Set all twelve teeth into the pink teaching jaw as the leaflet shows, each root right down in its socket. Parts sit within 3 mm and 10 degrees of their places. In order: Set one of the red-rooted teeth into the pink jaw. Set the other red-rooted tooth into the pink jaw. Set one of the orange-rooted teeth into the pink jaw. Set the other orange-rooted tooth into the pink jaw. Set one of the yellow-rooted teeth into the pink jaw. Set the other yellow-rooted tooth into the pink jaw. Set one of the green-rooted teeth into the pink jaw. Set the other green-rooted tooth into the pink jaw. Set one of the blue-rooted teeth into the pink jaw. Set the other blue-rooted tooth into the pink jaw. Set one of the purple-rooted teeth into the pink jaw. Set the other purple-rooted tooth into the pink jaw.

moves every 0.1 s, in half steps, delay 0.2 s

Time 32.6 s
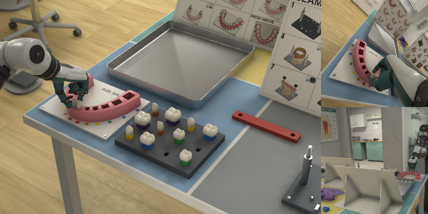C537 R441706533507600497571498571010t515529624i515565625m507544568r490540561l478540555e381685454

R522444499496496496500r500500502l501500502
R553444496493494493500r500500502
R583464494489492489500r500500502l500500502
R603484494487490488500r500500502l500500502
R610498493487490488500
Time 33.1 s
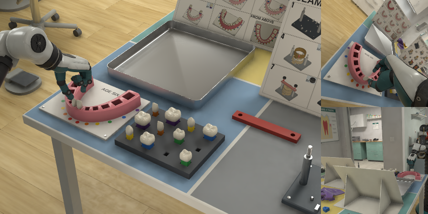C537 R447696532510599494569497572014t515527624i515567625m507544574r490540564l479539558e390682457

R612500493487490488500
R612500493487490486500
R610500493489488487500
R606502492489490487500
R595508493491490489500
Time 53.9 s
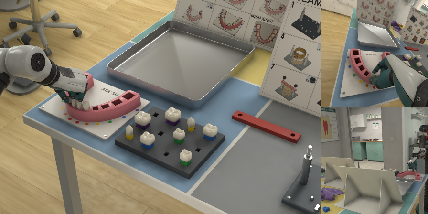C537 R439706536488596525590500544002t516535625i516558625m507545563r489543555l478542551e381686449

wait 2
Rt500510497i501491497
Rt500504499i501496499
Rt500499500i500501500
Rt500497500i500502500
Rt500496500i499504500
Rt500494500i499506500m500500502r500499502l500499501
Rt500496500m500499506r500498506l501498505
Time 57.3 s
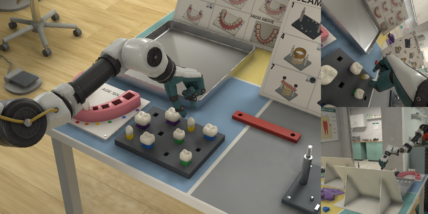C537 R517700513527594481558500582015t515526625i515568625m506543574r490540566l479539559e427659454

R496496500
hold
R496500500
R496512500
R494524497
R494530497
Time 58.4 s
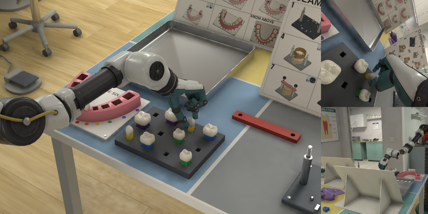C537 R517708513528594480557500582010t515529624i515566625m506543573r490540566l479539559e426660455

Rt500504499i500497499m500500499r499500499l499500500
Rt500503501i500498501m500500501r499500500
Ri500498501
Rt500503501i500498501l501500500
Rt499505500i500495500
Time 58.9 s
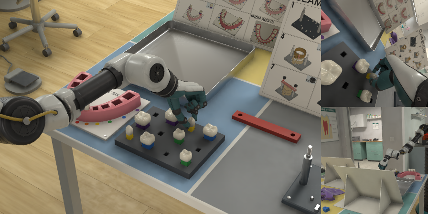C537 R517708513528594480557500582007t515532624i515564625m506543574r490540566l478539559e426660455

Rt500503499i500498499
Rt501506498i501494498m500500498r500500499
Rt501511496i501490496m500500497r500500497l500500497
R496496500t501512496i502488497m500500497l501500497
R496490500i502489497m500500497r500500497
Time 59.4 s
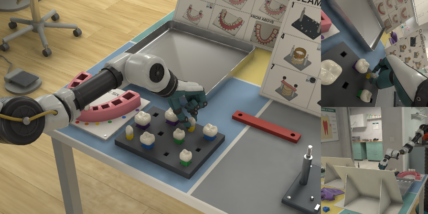C537 R517708513528594480557500582004t515534625i515562625m506544574r490540565l479539559e426660455

R496470500m500500497r500500497l501501498
R494446499500496500500m500500497l500500498
R488422501500486500500m500500497r500500497l500500498
R471414503500474500500m500500497r500501497l500500498
R438430511500468500500
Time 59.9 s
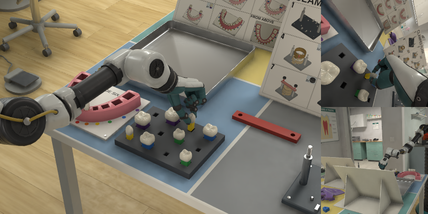C537 R517703513528594481556500583004t515535624i516562626m507544569r490540561l479540555e427659453

R405458519500466500500m500500497r500501498l500501498
R386478527500466500500
R382486527500466502500m500500497r500501498l500501498
R382490529500464502500
R382492529500464502500
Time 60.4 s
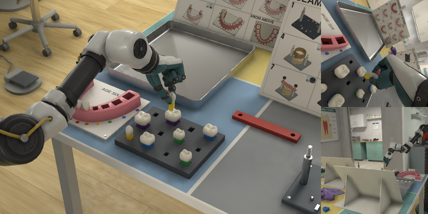C537 R499691517533594489533499594004t515535624i516562626m507544565r490541558l478541552e426664440

R384492529500464502500t502511496m500501499r500502499l500501500
R384492527500466502500
R384492527500466502500
R388500527500466502500
R402518525500468502500
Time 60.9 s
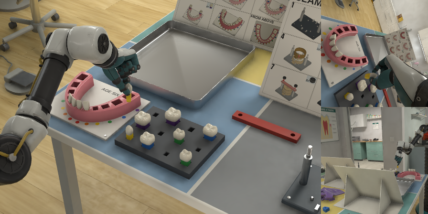C537 R472689524535594498504500600004t515535624i516562626m507545563r490543556l478542551e418671437

R425536518500472500500
R459544509500482500500
R483538504
R496524500
hold
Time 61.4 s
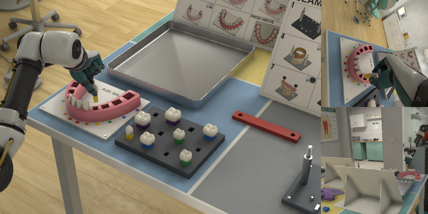C537 R454696529534594506483500599004t515535624i516562626m507545563r490543556l478542551e409678438

hold
hold
R498496500502500500500
R496498498510500503500
R496502496516500504500t502511497i501488496
R497506494514500504500
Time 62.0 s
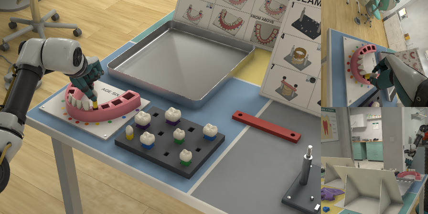C537 R454698529534594508483498598004t515535624i516562626m507545563r490543556l478542551e409678436

R498508498
R498508500
R496510502
R496510502
R498510500
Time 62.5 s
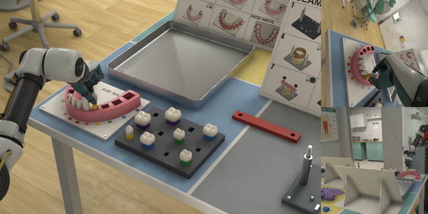C537 R454700528532594514483492598004t515534624i515561625m507545563r490543556l478542551e410678431

R498508500
R498508500
R498508502
R498508500
R498508500
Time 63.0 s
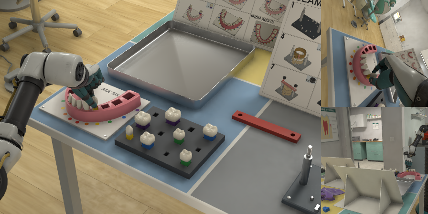C537 R454703528532594513483492598004t515534624i515561625m507545563r490543556l478542551e408678431

R498510500
R498510502
R498508502
hold
R498502500
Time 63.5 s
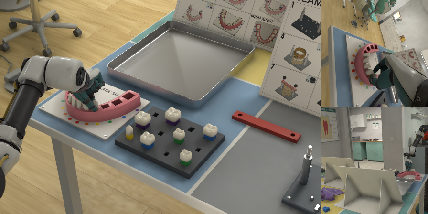C537 R454706528532594514483492598004t515534624i515561625m507545563r490543556l478542551e407679431

hold
hold
R498498502
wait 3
Rt502509498i501492498
Rt501503499i501497499
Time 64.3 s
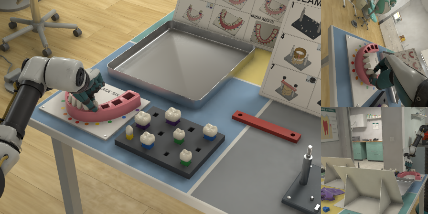C537 R454706529532594514483492598007t515532624i516562625m507545563r490543556l478542551e407679431

Rt500499500i500501500
Rt500497500i500503500
Rt500497500i499503500
hold
Ri499500500
Ri500499500
R498494500t500495500i500502500m500500502r500499501l500499501
R498480500i500503500r500499502l500500503
R498462498500502498500m500499507r500498506l500499504
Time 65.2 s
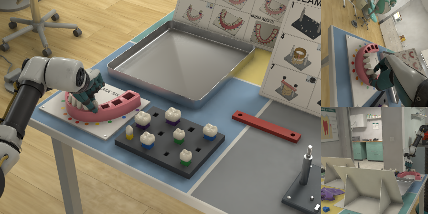C537 R454706529532594513483492598010t515530624i515564625m507545563r490543556l478542551e407679431

R503448494498512498500t500499500m500497506r500499504l501498506
R509446489498524500500m499499506l501498504
R522458480496532502500m499500505r500498503l500500502
R534474470496536502500r500498503l500500502
R541488462496538502500r500499503
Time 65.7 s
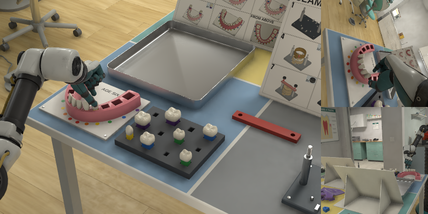C537 R455697527533594510493492599015t515526624i515568625m506543571r490541561l478540558e410678431

R541496460496540500500
R541500460496540500500r500501501l501499501
R541500462494538499500m500500501r500501501
R543500461494538499500r500501501
R543500463496538500500
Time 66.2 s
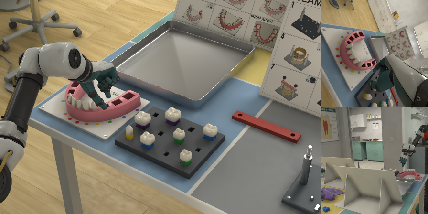C537 R466696518533594496524496597015t515526624i515568625m506543573r490540565l479539560e412676428

R541506462496538502500
R538510464496536502500
R532516471496528500500
R521520478498518498500
R509516489498508500500
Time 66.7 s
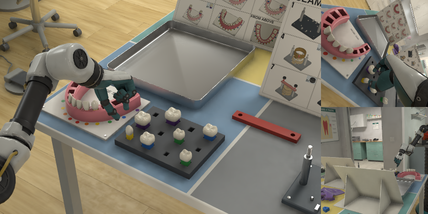C537 R477698507528594482554500584015t515526624i515568625m506543574r490540566l479539560e415674428

hold
hold
hold
hold
hold
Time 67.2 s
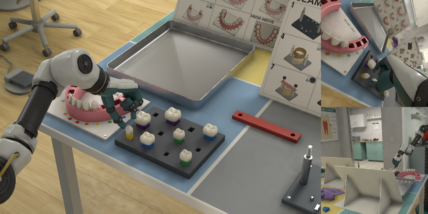C537 R478701506528594480557500582015t515526624i515568625m506543574r490540566l479539560e414675428

R498498502
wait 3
R498510500
R498522500
R498530500
R498528502t500501500i500498500
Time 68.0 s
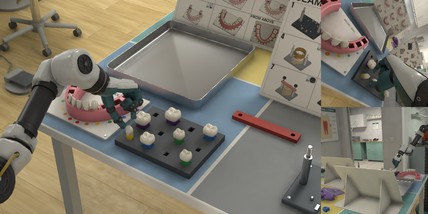C537 R478702506528594480557501582015t515526624i515568625m506543574r490540566l479539560e413675428

R498522502t500505499i500495499m500501499l500500499
R498514500500500498500t500503500i500496500m500501500
Rt500504499i500496499
Rt500501500i500500501m500500501
Rt500503499i500497499
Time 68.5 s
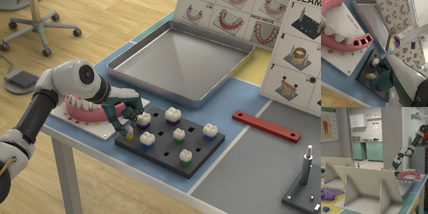C537 R478708506528594480557500582010t515529624i515564625m506544573r490540566l479539559e411677428

Rt500502501i500497501
Rt500502501i500495500
Rt500503500i500496500
Rt500502499
Rt501507498i501493498m500500498r500500499l500500499
Rt501510497i502489496m500500497r500500497l501500497
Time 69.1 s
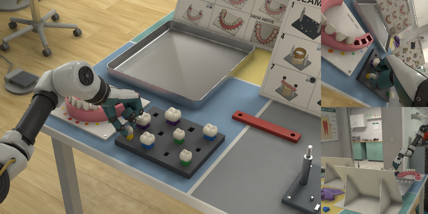C537 R478708506528594480557500582006t515532624i515561626m506544574r490540566l479539559e411677428

R498494500t501511497i502489496m500500497
R498476500t501512497i502489497m500500497r500500497l501501497
R496452502500504500500m500500497r500500497
R491424507500516500500m500500497l500500498
R482412518500528500500i502488496m500500497r499500497l500500498
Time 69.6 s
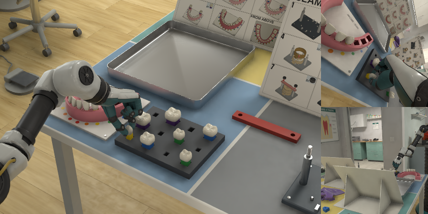C537 R478706506528594480557500582004t515533624i516560626m506544570r491540562l479539556e412676428

R457426541500536500500
R432454565500538500500m500500497r500501497l500501498
R412476578500540500500
R408486582498542500500i501489496m500500497r500501498l500501498
R408488580498540500500
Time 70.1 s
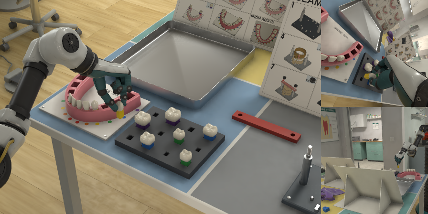C537 R469691514522594475576500565004t515533624i516559626m506544566r490541558l479540553e400680452

R410488580498540500500
R408488578500540500500m500501499r500501499l500501499
R410492578500540500500
R420510567500536500500
R435530555500532500500
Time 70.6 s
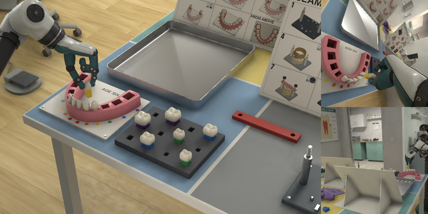C537 R447689533512594468593500536005t515533624i516559626m506545563r490542556l478541551e379674479

R460544532500522500500
R484542512500512500500
R496526502
R498510498
hold
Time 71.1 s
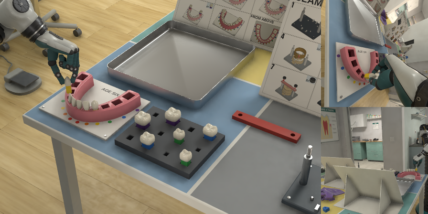C537 R436697543506594466599500517005t515533624i516559626m506545563r490542556l478542550e374670485

hold
hold
hold
R500498498
R500500498
R500506498
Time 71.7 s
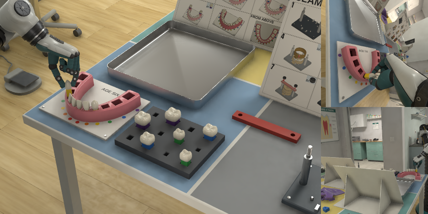C537 R436698543506594466599500517005t515533624i516559626m506545563r490542556l478542550e374670485

R498508500
R498508500
R496508500
R496508498
R496510498
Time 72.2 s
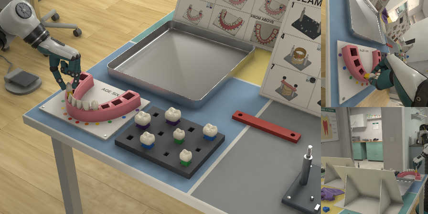C537 R437700543506594466599500517005t515533624i516559626m506545563r490542556l478542550e374670485

R498508500
R498508500
R498508500
R498508500
R498508500
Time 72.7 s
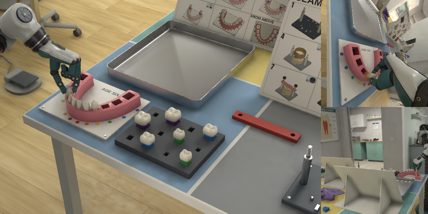C537 R437703543506594466599500517005t515533624i516559626m506545563r490542556l478542550e374671484

R498508500
R496510498
R498508498
hold
R498496500
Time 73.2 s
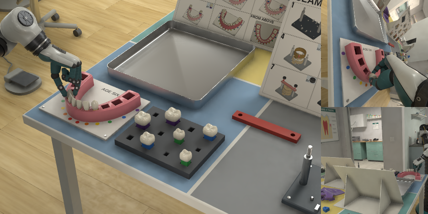C537 R437706543506594466599500517005t515533624i516559625m506545563r490542556l478542550e374671484

hold
Rt503511497r499501500
hold
hold
hold
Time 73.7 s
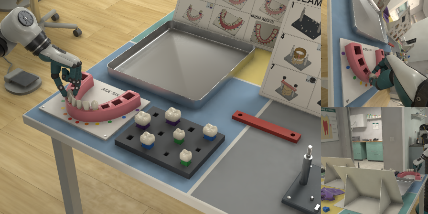C537 R437705543506594466599500517005t515532624i516559625m506545563r490543556l478542550e374671484

Rt501506498i501494498
Rt500501500i500499500
Rt500498500i500502500
Rt500496500i499504500
Rt500493500i499508500m500500502r500499502l500499501
Rm500498504r501497503l500499503
Rt500497500m500497505r500498506l501498506
Rm500499506l500499504
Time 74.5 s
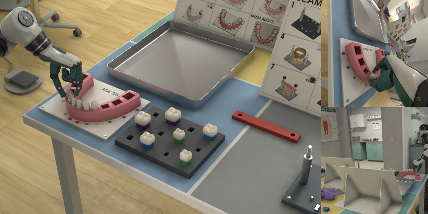C537 R437706543506594466599500517016t515525625i515567626m507544565r490541558l478541552e374671484

Rr500500503l500500502
Rr500500502l500500502
R498488498t500498500i500502500m500500502r500500502
R498468498m500500502r500500502
R507450493500496500500m500500502r500500502l501500502
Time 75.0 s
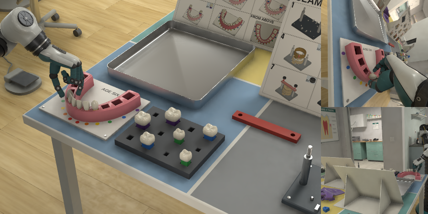C537 R437705543506594466599500517017t515524624i515569626m507543571r490540563l478540557e374671484

R528442483500488500500m500500502r500500502
R554452466500480500500m500501502
R576472450500474500500l500499501
R589490444500470500500
R593498442500470498500
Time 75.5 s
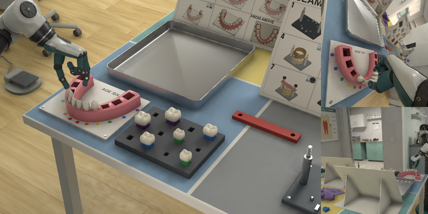C537 R446695537509594467596500528020t515523624i515571626m507543574r490540566l479539559e380673480

R595498443500470498500
R595498443500470498500
R593498442500470500500
R593496442500470500500
R593496442502470500500
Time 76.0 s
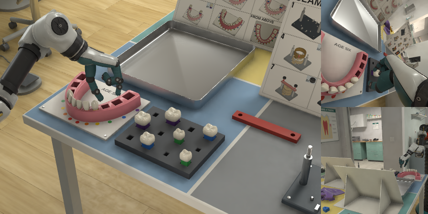C537 R470696524517594470586500551020t515523624i515571626m507544574r490540566l478539560e398676463

R593498442502470500500
R593498442502470500500
R593498442500470498500
R591500442500470498500
R585502445500472498500
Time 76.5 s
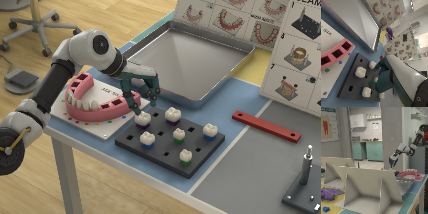C537 R496697509525594476568500573020t515523624i515571626m507544574r490540566l478539560e418670443

R570508456502478500500
R546518471502486500500
R524520485
hold
R500500498
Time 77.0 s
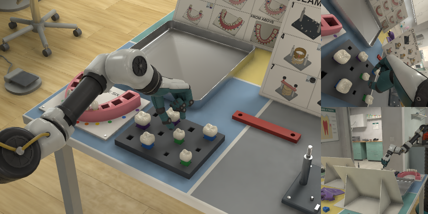C537 R509701501528594480558500582020t515523624i515571626m507544574r490540566l478539560e427663433

hold
hold
R498510500500498500500
R496522500
R496530500
R496528500t500501500i500497500
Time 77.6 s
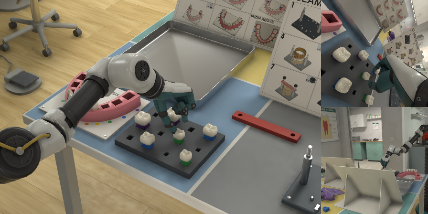C537 R509702501528594480557500582020t515523624i515571626m507544574r490540566l478539560e427664434

R498522500t501505499i501493499m500500499r500500499l501500499
R498514500t500503500i500497500m499500500r500500501l501500500
Rt500504500i500495499r500500499
Rt500498500i500501500r500500501
R496496500t500499500i500501500
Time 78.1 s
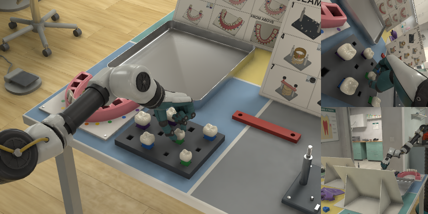C537 R509708501528594481557500582014t515526624i515567626m506544574r490540566l479539559e425665435

Rt500504500i500496500
Rt500504500
Rt500504500i500495500
Ri500497499r500500499
Rt501507498i501493498m500500498r500500498l500501498
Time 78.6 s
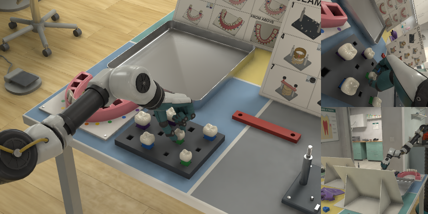C537 R509708501528594481557500582012t515528624i515564626m506544574r490540567l479539560e425665435

Rt501511497i502489497m500500497r500500497l500500497
R498486500t501511497r500500497l501500497
R498468500t501512497i502488497m500500497r500500497l501500497
R496444500500494498500m500500497r500500497
R494424499500480500500m500500497r500500497l500500498
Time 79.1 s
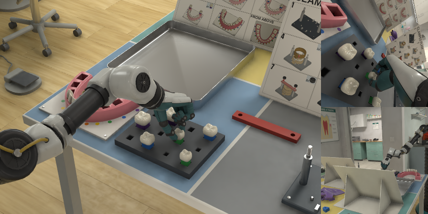C537 R509706501528594481557500582010t515529624i516563626m506544571r490540563l479539556e426665434

R479422508500468500500i501489496m500500497r500500497l500500498
R457436519500462500500
R436458535500460500500m500500497r500501497l500501498
R425476542500460500500
R422486545500460500500m500500497
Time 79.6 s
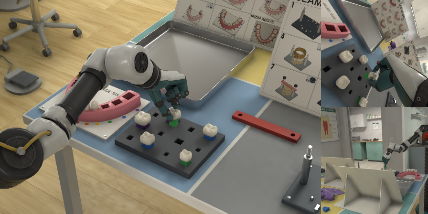C537 R503692505532594488536500593010t515529624i516563625m506544567r490540559l479540553e431659426

R422490545500462502500r500501499l500501499
R422490545500462502500
R422490545500462502500m500501499r499501499l500501499
R422492545500460500500
R420492545500460500500
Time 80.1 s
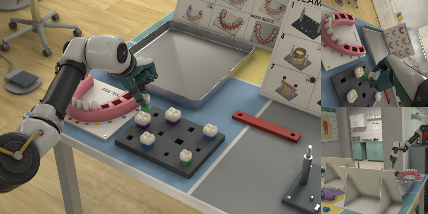C537 R485690516535594498505500600010t515529624i516563625m506544563r490541557l478541551e428662427

R420492545500460500500r500502499
R422492545500462502500
R429504542502462502500
R438526535500462502500
R457540523500470500500
